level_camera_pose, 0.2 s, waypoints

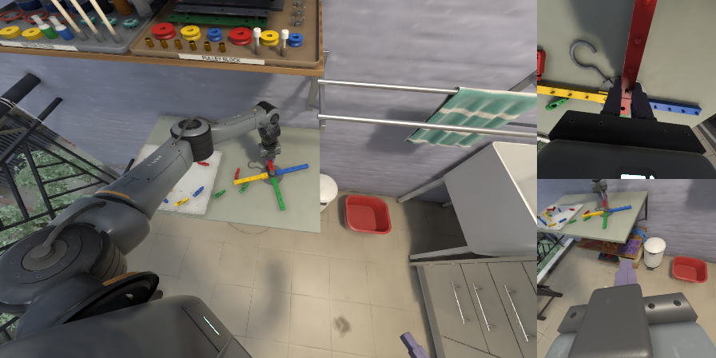R 348 579 -154, -27 43 86, 95 0 30, 0. L 5 754 488, 0 100 -1, 97 0 25, 21. Base. Camera 808, 0 89 45, 100 0 0
R587645211473543586595500530000 L501688372500600499597500525021 B500500500

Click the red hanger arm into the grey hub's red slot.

L501690372500600500597500526000
